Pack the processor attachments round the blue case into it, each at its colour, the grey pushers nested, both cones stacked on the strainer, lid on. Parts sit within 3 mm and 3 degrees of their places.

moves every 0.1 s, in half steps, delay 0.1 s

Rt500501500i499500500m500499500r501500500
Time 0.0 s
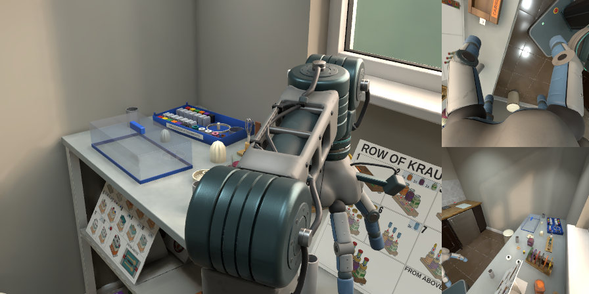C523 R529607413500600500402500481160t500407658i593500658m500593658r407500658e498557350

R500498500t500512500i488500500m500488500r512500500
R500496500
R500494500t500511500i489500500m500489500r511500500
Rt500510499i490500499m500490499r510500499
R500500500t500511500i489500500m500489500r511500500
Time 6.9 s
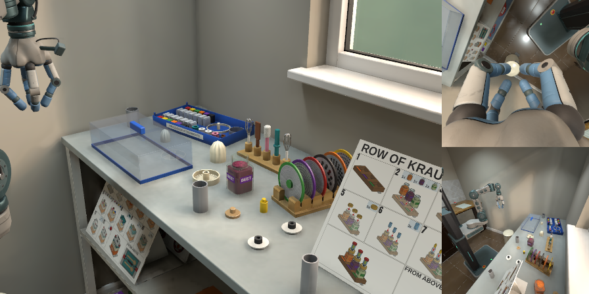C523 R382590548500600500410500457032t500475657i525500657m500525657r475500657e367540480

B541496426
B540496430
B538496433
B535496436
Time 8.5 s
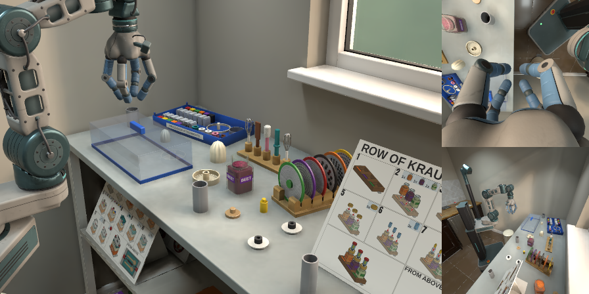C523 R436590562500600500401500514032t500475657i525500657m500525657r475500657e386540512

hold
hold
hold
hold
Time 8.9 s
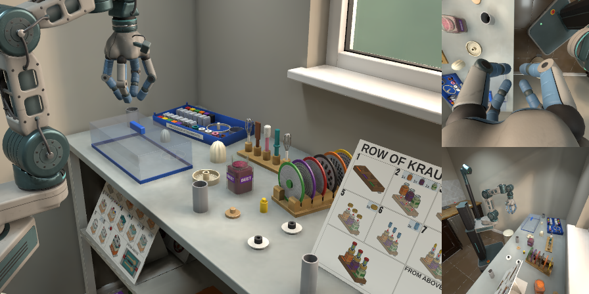C523 R436590561500600500401500514032t500475657i525500657m500525657r475500657e386540512

hold
hold
B501500497
B504500485
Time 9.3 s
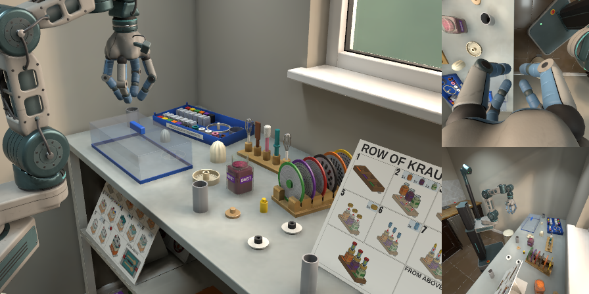C523 R436590561500600500401500514032t500475657i525500657m500525657r475500657e386540511

B509500468
B514499454
R502500499 B516499449
R502500499 B516500452
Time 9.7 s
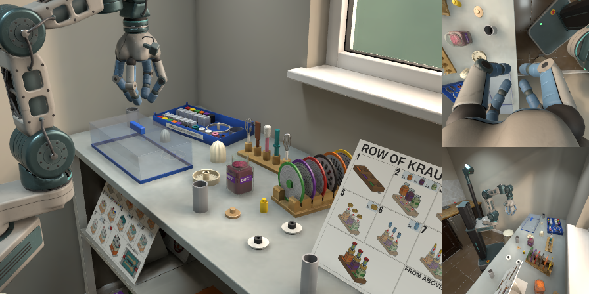C523 R446589555500600500403500525032t500475657i525500657m500525657r475500657e390540511

B513500459
B511500467
B505500486
R496500502 B504500493
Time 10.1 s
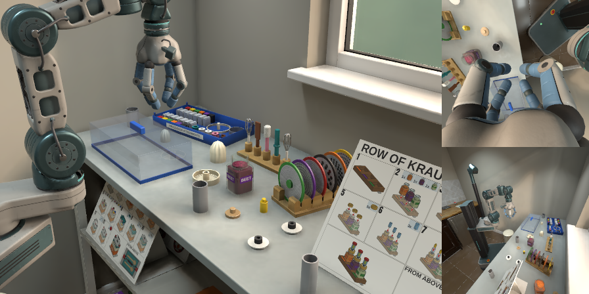C523 R458590548500600500407500538032t500475657i525500657m500525657r475500657e397540512

B509500483
R503500501 B518500468
B526499458
B533499451
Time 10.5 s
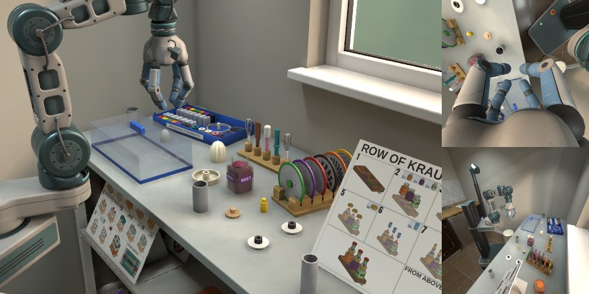C523 R463589546500600500410500544032t500475657i525500657m500525657r475500657e400540514

R500500500 B539499444
B542498438
B543498433
B543498433
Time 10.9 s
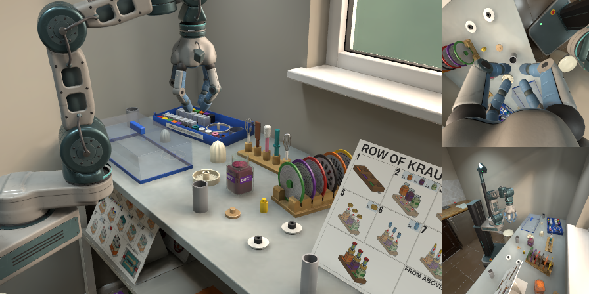C523 R480589539500600500420500560032t500475657i525500657m500525657r475500657e413540520

B542498436
B538499442
B532499451
B525500461
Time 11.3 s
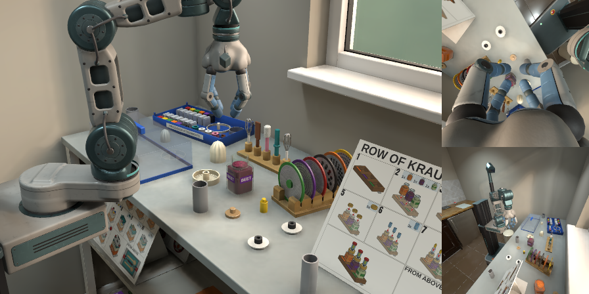C523 R498590529500600500434500575032t500475657i525500657m500525657r475500657e428540524

B517500473
R498500501 B508500486
R496500502
hold
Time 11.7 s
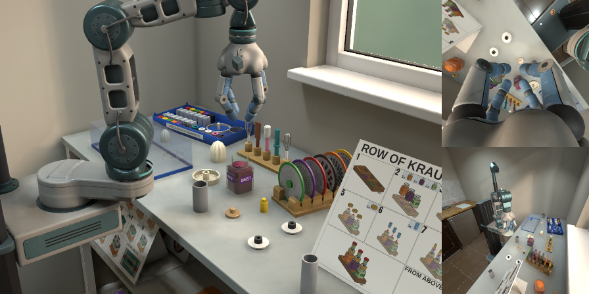C523 R505590524500600500441500580032t500475657i525500657m500525657r475500657e434540525

hold
hold
hold
hold
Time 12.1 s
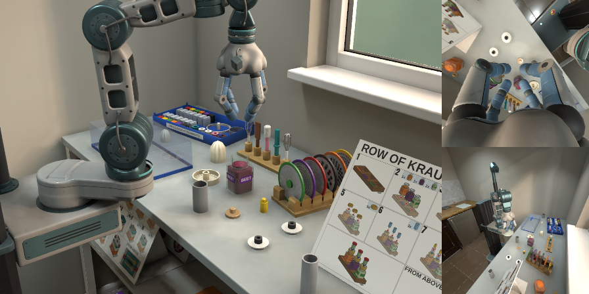C523 R505590524500600500441500580032t500475657i525500657m500525657r475500657e434540525

hold
hold
hold
hold
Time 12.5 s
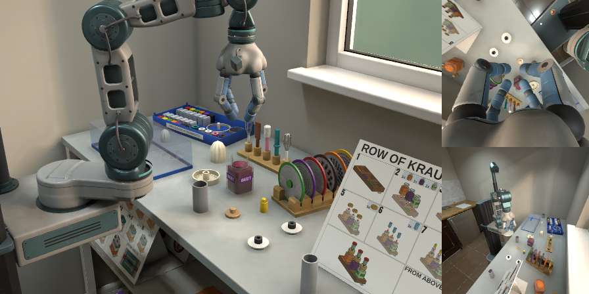C523 R505590524500600500441500581032t500475657i525500657m500525657r475500657e434540525

R501504513500502500500
R503516536500504500500
R507532567500508500500
R504546599499514498500
R496558625499518498500
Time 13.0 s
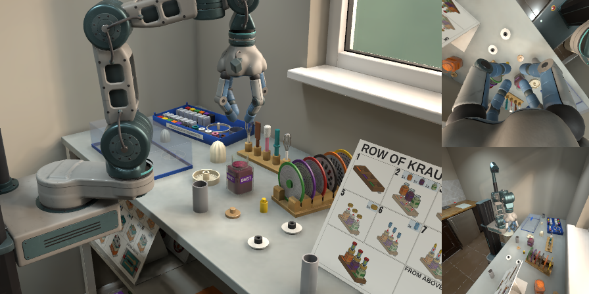C523 R505593531500600500444500583032t500475657i525500657m500525657r475500657e434540527

R482570643497520497500
R463578649493522494500
R446582646490522492500
R433582632488520488500
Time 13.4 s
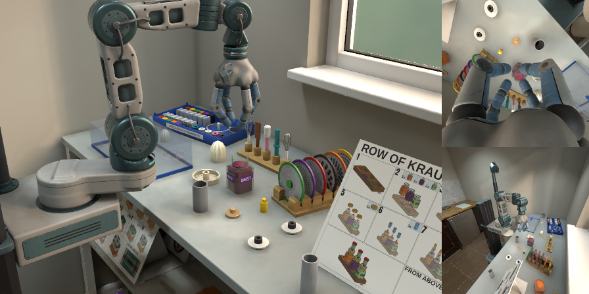C523 R502608560502600497457503590032t500475657i525500657m500525657r475500657e433540537

R425578614487518482500
R423570592490516478500
R428558573491514476500
R439546554494510477500
